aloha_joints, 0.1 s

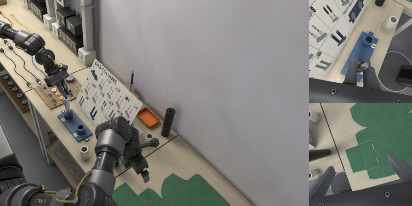R joints 149 48 -126 114 -77 25 -30, 485 -370 330, 26 0 -97, 0 -100 0, 110. L joints 124 60 -122 128 -43 13 -87, 462 238 200, 20 -54 -82, -94 -34 0, 12. Torso joints 657. Camera 117 -787 1255, 48 51 -72, 80 -58 13
[2.170, 1.044, -2.122, 2.231, -0.751, 0.229, -1.522, 0.11, 2.597, 0.838, -2.203, 1.997, -1.348, 0.429, -0.526, 1.00, 0.657]

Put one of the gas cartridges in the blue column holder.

[2.166, 1.044, -2.122, 2.230, -0.750, 0.226, -1.525, 0.29, 2.596, 0.837, -2.203, 1.995, -1.348, 0.430, -0.527, 1.00, 0.657]
